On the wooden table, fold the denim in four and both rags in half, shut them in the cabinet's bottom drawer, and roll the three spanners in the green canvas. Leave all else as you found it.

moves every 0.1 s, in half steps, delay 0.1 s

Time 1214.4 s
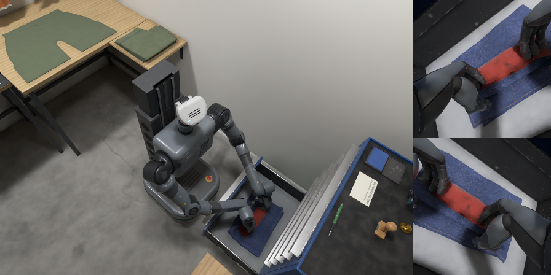C558 R586913355475590535570542442040t517519624i526575625m506575625r485576621e498822351 L611914383461590519430457557040t517481624i526425625m506425624r485424621e566828458

R500506500 L500504500
R500504500 L501504502
R500506500 L500506500
R500506500 L500506500
R500506500 L500506500
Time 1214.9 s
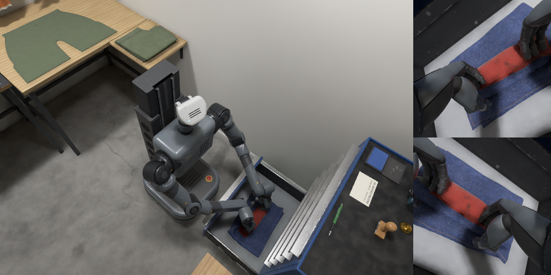C558 R586915355475590535570542442040t517519624i526575625m506575625r485576621e499822352 L611915383461590519430457558040t517481624i526425625m506425624r485424621e566828458

R500506500 L500506500
R500506500 L500506500
R500504500 L498506501
R500504500e503498492 L498506501
R500506500e503496489 L499506503
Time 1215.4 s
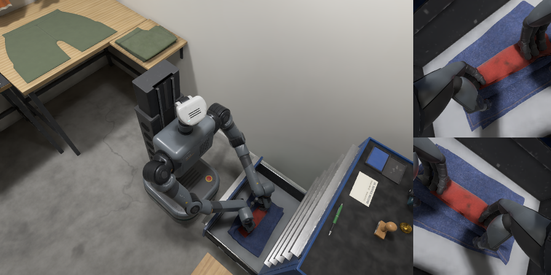C558 R586916355475590535570542442040t517519624i526575625m506575625r485576621e500822353 L611916383461590519430458558040t517481624i526425624m506425624r485424621e566828457

R500498500e498502505 L500498500
hold
Lm500500501
Li500499501
hold
Li500498501
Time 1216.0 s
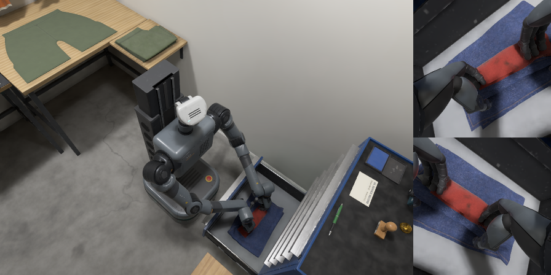C558 R586916355475590535570542442040t517519624i526575625m506575625r485576621e500822353 L611916383461590519430458558039t517481624i526425625m506425625r485424621e566828457

Lm500500499
hold
R498498501 L499500503i500499500
L499498503
R498498501 L499496503i500499499
R496498502 L496496502
R495500503 L495498503
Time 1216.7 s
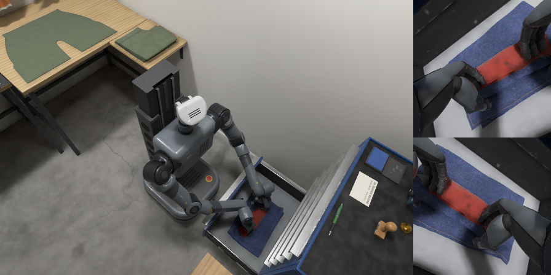C558 R586916355475590535570542442040t517519624i526575625m506575625r485576621e500822353 L611915383461590519430458558040t517481624i526425625m506425624r485424621e566828458

R493500504 L494498505
R492500506 L492500506i500501500
R492500506 L492500506
R494500505 L494500505
R494500505 L494500505
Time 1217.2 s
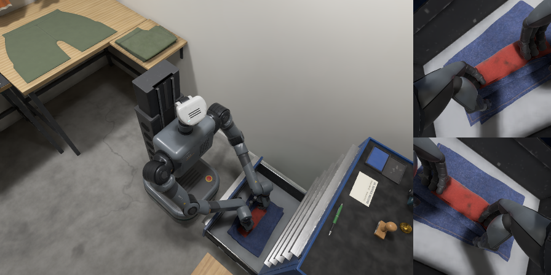C558 R584916356475590535570542442040t517519624i526575625m506575625r485576621e497824352 L609915385461590519430458558039t517481624i526425624m506425624r485424621e565828460

R492500506 L492500506
R492500506 L492498506
R492500506 L494498505
R492500506 L492500506
R494500505 L491500505
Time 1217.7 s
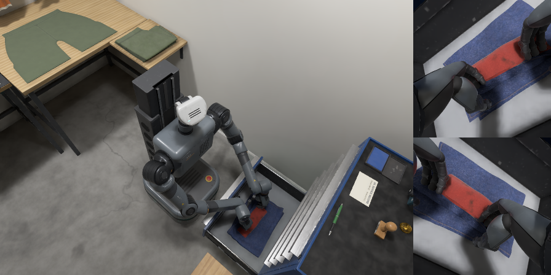C558 R582916358475590535570542442040t517519624i526575625m506575625r485576621e494825352 L607915387461590519430457557039t517481624i526425624m506425624r485424621e563829463

R493500504 L493500504
R492500506 L494500505
R492500506 L492500506
R494500505 L492500506
R494500505 L494500505
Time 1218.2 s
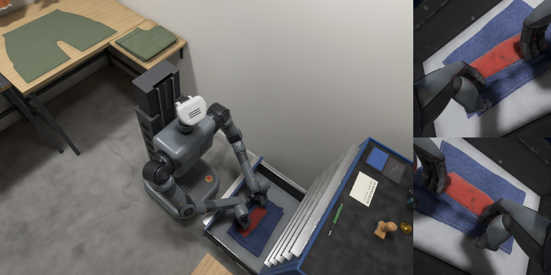C558 R580916360475590535570542442040t517519624i526575625m506575625r485576621e492826352 L605915388461590519430457558039t517481624i526425624m506425624r485424621e562829464

hold
L498500501
hold
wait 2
R497500504 L500496500
R494500505 L500490500
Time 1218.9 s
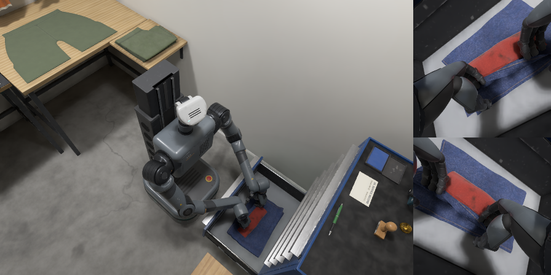C558 R579916360475590535570542442040t517519624i526575625m506575625r485576621e491827352 L604915388461590519430457558039t517481624i526425624m506425624r485424621e562829465

R494500505 L500488500
R495500507 L500488500
R493500508501500502500 L501488502
R492500506 L500488500
R494500505 L499488498
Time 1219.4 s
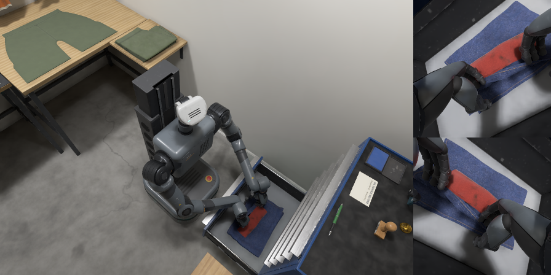C558 R577916362474590535570543442040t517519624i526575625m506575625r485576621e489828352 L604912388461590519430458558039t517481624i526425624m506425624r485424621e562829467

R495500507 L500488500
R495500507503500501500 L502486499
R495500507 L502486499
R493500508501500502500 L502484499
R491500509 L502484499
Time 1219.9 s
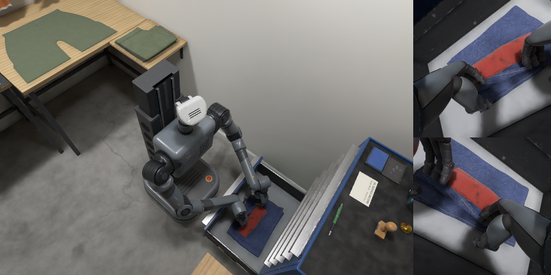C558 R576916364474589536569544443040t517519624i526575625m506575625r485576621e488828352 L604909388461590519430457557039t517481624i526425624m506425624r485424621e562829468

R493500508501500502500 L501484497
R493500508 L502484499
R493500508503500501500 L502484499
R492502506 L502484499
R494500505501500502500 L503484496
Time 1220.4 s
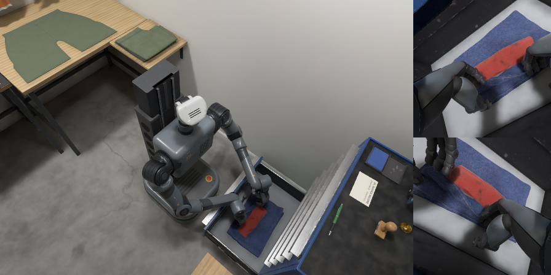C558 R574916367472589537569545443040t517519624i526575625m506575625r485576621e486829353 L605904388461590519430457557039t517481624i526425624m506425624r485424621e563828469

R495500507 L503484496
R497500506501500502500
hold
hold
hold
Rt500497500i500502500m500502500r500502500 L500498500
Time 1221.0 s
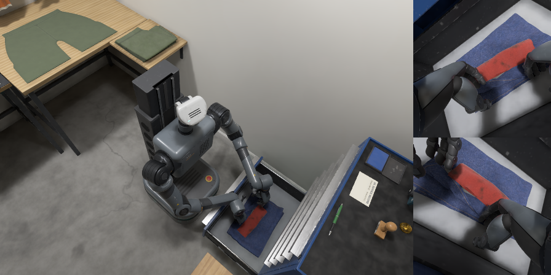C558 R573916368471588538568546443040t517519624i526575625m506575625r485576621e486829353 L605902388461590519430457557039t517481624i526425624m506425624r485424621e563828469

R502500499 L504496503
R504498498499500498500i500502500m500502500 L507494505
R505498497 L507492505
R505500497499500498500 L506492503
R507500496499500498500 L506492503
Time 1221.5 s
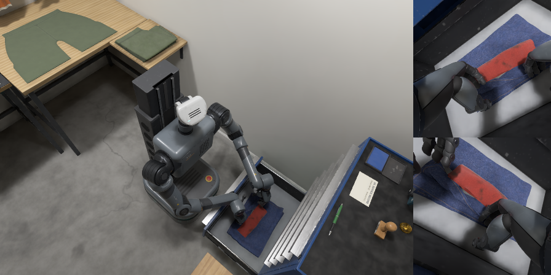C558 R574916367472588537569546443044t516516624i526577625m506577625r485577621e486829353 L607900388461590519430457558039t517481624i526425624m506425624r485424621e564827470

R505498497499500498500 L507492505
R505498497498500496500 L507492505499500498500
R505500497 L507492505
R505500497499500498500 L507492505
R506498499499500498500 L506492503
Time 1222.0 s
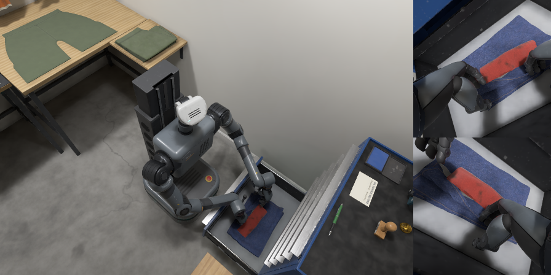C558 R575916366474589536570543443044t516516624i526577625m506577625r485577621e487829353 L609898390461590518430458558039t517481624i526425624m506425624r485424621e564827471

R505498497 L506492503
R505500497499500498500 L509492504
R505500497 L509492504
R505498497499500498500 L507492505
R505498497498500496500 L507492505
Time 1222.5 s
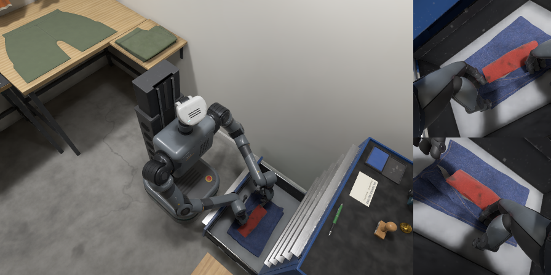C558 R577916366475590536570542443044t516516624i526577625m506577625r485577621e488828353 L611896391461590518430458558039t517481624i526425624m506425624r485424621e565826472

R505500497 L507492505497500499500
R505500497499500498500 L506492503
R506498499499500498500 L506494503
R505500497499500498500e505496493 L509494504
R505500497e508490477 L506494503
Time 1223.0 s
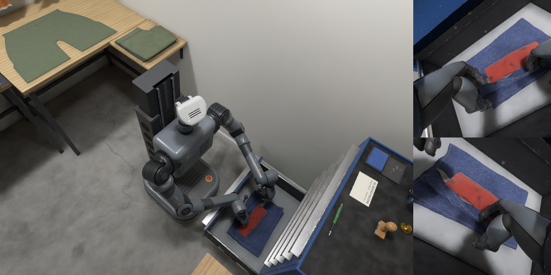C558 R579915365477591535571540442044t516516624i526577625m506577625r485577621e489828353 L613894392462591517430459558039t517481624i526425624m506425624r485424621e566825473

Re512482462
R502498499499500498500e515476456
Re520472456
Re523470458
Re527468461
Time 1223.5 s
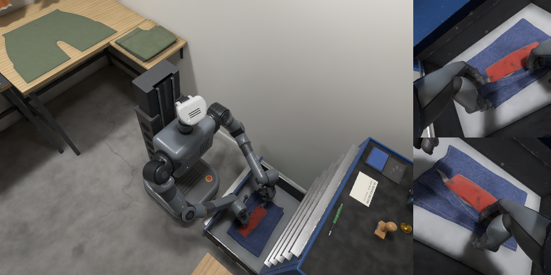C558 R579915365478591534571539442045t516516624i526577625m506577625r485577621e493821342 L613894392462591517430459558039t517481624i526425624m506425624r485424621e566825473

Rt500498500i500503500m500503500r500503500e526468468
R504498503 L503496501500502500500
R505498506e512492496 L506492503
R506500508499500498500e509496500 L507492505500502500500
R505500506e507496501 L507492505500502500500
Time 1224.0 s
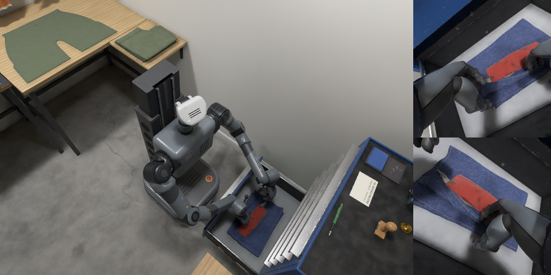C558 R580915366478591534571539442049t516514624i527580625m506580625r484580621e497817338 L614893393462591518430459559039t517481624i526425624m506425624r485424621e567825473

R506498508502502499500 L506490503499502498500
R506498508502502499500 L506490503499502498500
R505500506 L505492504500502500500
R504500507499500498500 L507492505498502501500
R506500508501500497500 L507492505498504501500
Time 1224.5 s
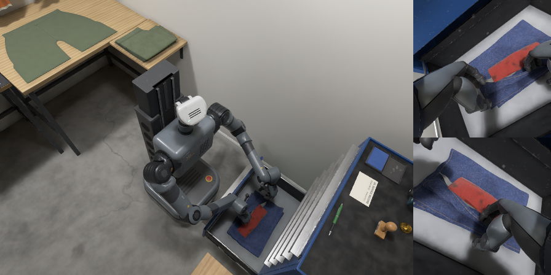C558 R581915368479591535571539441049t516514624i527580625m506580625r484580621e499817339 L616890394463591518431460561039t517481624i526425624m506425624r485424621e568824475

R506500508 L507492505
R505500506 L506492503500502500500
R505500506499500498500 L506492503
R505498506 L506492503500502500500
R504500507501502497500 L506492503
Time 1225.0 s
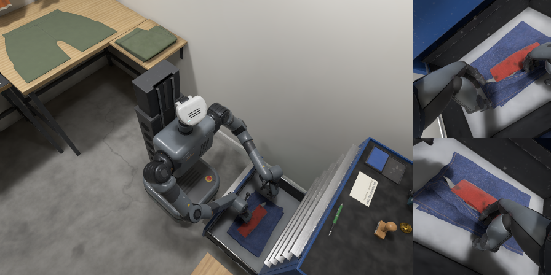C558 R583915370481592535572537441049t516514624i527580625m506580625r484580621e500817340 L618888395463591518433460562039t517481624i526425624m506425624r485424621e569823476

R506500508 L506490503500502500500
R506500508 L506490503
R506498508499500498500 L507492505497502499500
R505500506501500497500 L505492506498504501500
R505500506 L505492504
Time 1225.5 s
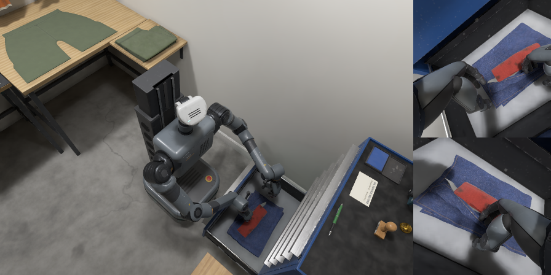C558 R585915372483592536572536441049t516514624i527580625m506580625r484580621e500817342 L619886396464591518434461564039t517481624i526425624m506425624r485424621e570822477

R505500506 L506492503500502500500
R506498508 L507492505499502498500
R507498510502502499500 L507492505
R507500510 L507492505498502501500
R505500509 L507492505498502501500
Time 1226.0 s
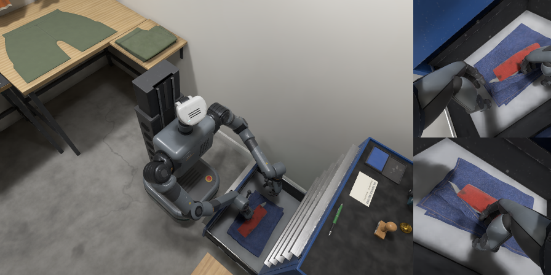C558 R586915374484591537572537441049t516514624i527580625m506580625r484580621e502818344 L621884398464591518435461566039t517481624i526425624m506425624r485424621e571821478

R506498511502500499500 L507492505
R507500510 L507492505500502500500
R506500508 L507492505497504499500
R506500508502500499500 L507494505
R506498511 L506494503498502501500
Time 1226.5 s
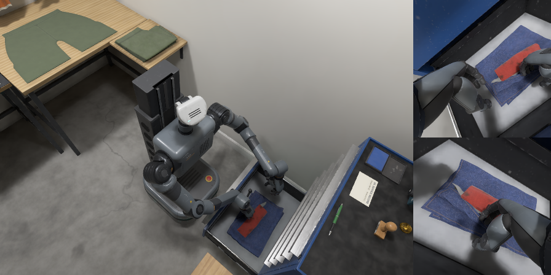C558 R588915376484591538572537441049t516514624i527580625m506580625r484580621e503818346 L623882399465592518437463568039t517481624i526425624m506425624r485424621e571820479

R506500511 L508492503
R506500508502502499500 L507492505500502500500
R506498508 L507492505499502498500
R507498510 L507492505497502499500
R507500510502500499500 L507492505498502501500
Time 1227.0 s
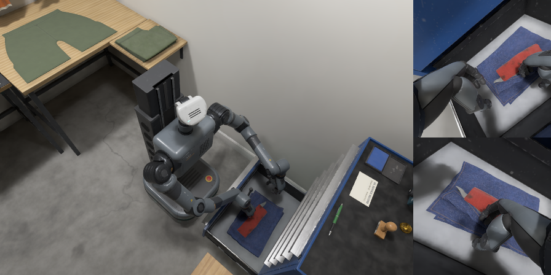C558 R590915379485591539572537441049t516514624i527580625m506580625r484580621e504818349 L626880400465592517438464569039t517481624i526425624m506425624r485424621e572819480

R506500511e509494504 L507492505498502501500
R505500509e510492502 L506492503
R506498508e509494504 L506492503500502500500
R506498508502502499500e507496505 L506492503500504500500
R506500511e505496506 L505494504
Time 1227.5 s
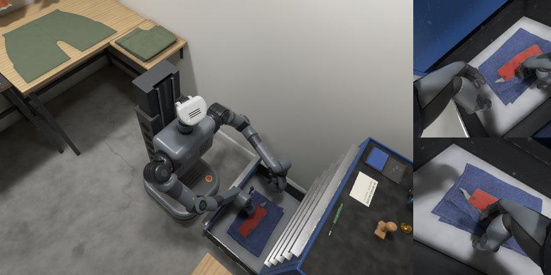C558 R592915381485590540572538441049t516514624i527580625m506580625r484580621e506817351 L627878401465592517439464571039t517481624i526425624m506425624r485424621e573818480

R506500511502500499500e506496508 L505496504498502501500
R506500511502500499500e508494507 L505498504
R505500509502502499500 L505496504500502500500
R505498509 L505496504500504500500
R506498511504500500500 L505496504
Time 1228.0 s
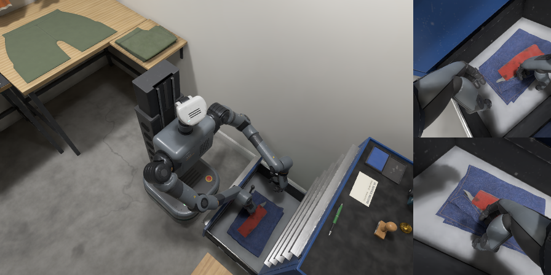C558 R593915384487590542571538441049t516514624i527580625m506580625r484580621e508815353 L629877403465592517442464573039t517481624i526425624m506425624r485424621e574817481

R506498511e507494505 L505496504499502498500
R505500509e509492504 L504496503
R505500509502502499500e508494507 L504496503498502501500
R506500511e506496508 L504496503
R506498511e506496508 L505496504500502500500
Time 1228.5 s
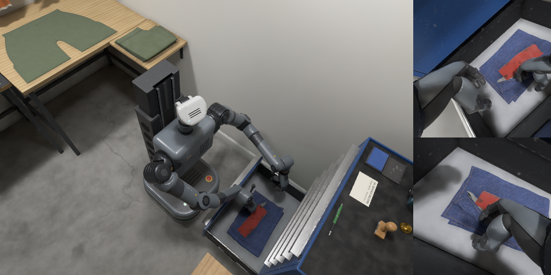C558 R595915387487589544571539442049t516514624i527580625m506580625r484580621e510814354 L630876403465592517443465574039t517481624i526425624m506425624r485424621e574816481

R505498509502500499500e506496508 L505496504500504500500
R505500509e506496508 L505496504
R506500511503500501500e507494510 L505496504500502500500
R506498511503502501500 L504496503500502500500
R505498509502502499500 L504496503
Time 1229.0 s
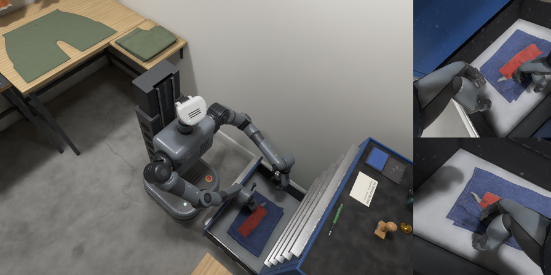C558 R596914390487588546571541442049t516514624i527580625m506580625r484580621e512813357 L631875404466592517445465576039t517481624i526425624m506425624r485424621e575816482

R504500512 L505496504500502500500
R505500509502500499500
R502500504 L503498501498502501500
hold
hold
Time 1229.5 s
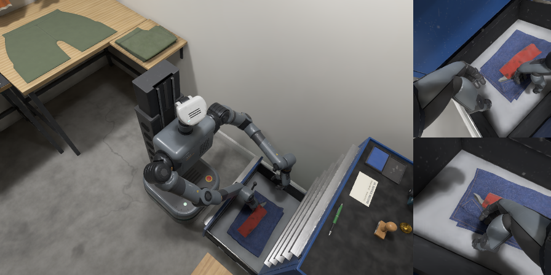C558 R597914392488587547571541442049t516514624i527580625m506580625r484580621e513813359 L632874405466592517446466577039t517481624i526425624m506425624r485424621e576815482

hold
hold
hold
hold
hold
R489488508
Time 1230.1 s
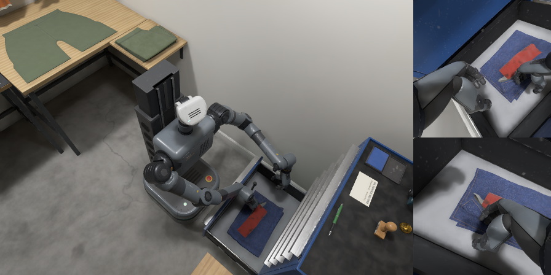C558 R597914392488587547571541442049t516514624i527580625m506580625r484580621e513813359 L632874405466592517446466577039t517481624i526425624m506425624r485424621e576815482

R478478514e492494450
R478470498498498501500
R483470477496494502500
R488470468496492502500
R488470468495490503500
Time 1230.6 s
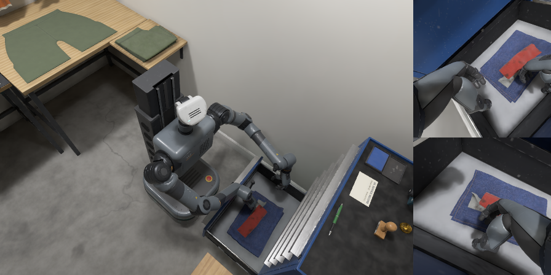C558 R592908390487588545572540443049t516514624i527580625m506580625r484580621e511811347 L632874405466592517446466577039t517481624i526425624m506425624r485424621e576815482

R488470468495492503500
R487472466496492505500
R487470466497492504500
R487472466496490502500t500504500i500497500m500497500r500497500
R489484458496486500500i500498500m500499500r500495500e495476464
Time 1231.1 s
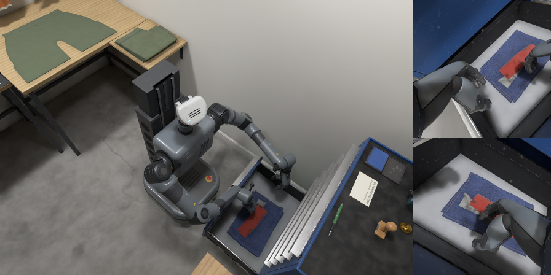C558 R589900381481590540575539447049t516514624i527580625m506580625r484580621e509806335 L632874405466592517446466577039t517481624i526425624m506425624r485424621e576815482

R490496451496484500500t501515498i499492499m500496499e495476469
R490500447495482498500t500502500i500497500m500497500
R490500447495480498500t501509499i500494500m500496500
R490500447496480500500t500495501i500501501m500498501
R492500446495480498500i500501500
